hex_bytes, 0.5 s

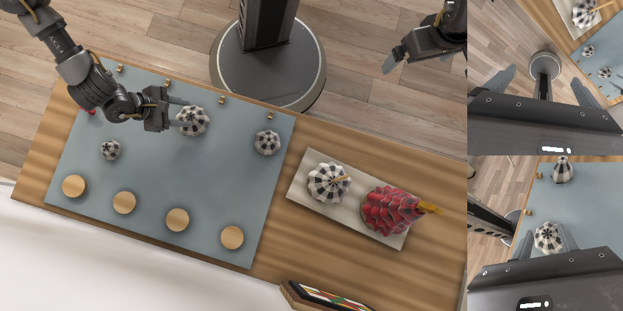R -130 1082 286, 71 71 6, 9 0 -100, 48. L 363 773 312, 0 100 0, -97 0 -23, 110. Base. Camera 1182, 0 99 16, 100 0 0

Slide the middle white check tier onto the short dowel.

7387F89488008008008F5800800800800800800000800800800
